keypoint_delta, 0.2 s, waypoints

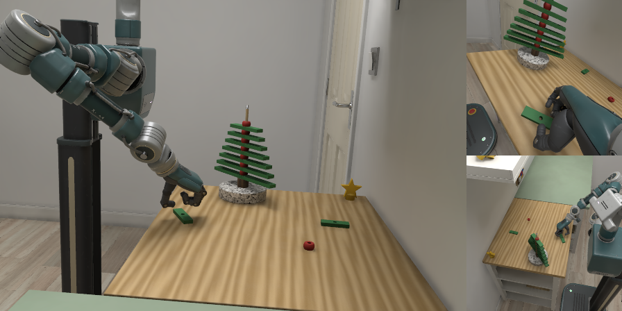R -110 381 1138, -11 96 25, 91 0 41, 22, tips 17 21 107, 17 73 108, 7 44 74, -10 41 66, -21 39 59. Base. Camera 409, 1 21 98, 100 -5 0

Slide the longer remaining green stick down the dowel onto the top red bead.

R499502500503500501495500497t500500500i500500500m500500500r500500500l500500500 B500500500
